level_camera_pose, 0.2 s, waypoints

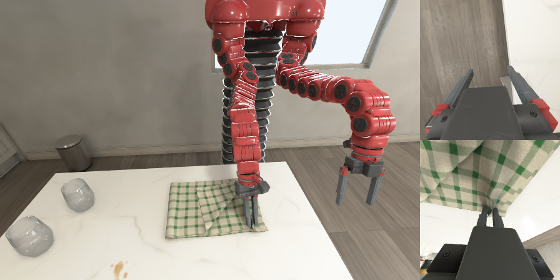R 121 564 361, 9 92 -38, 97 1 25, 12. L 421 484 373, -1 95 -31, -100 0 0, 80. Camera 582, -1 57 82, 100 2 0
R530641340509592462597501525012 L605621343499595469400500500080

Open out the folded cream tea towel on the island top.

R530642340510592462597500525009
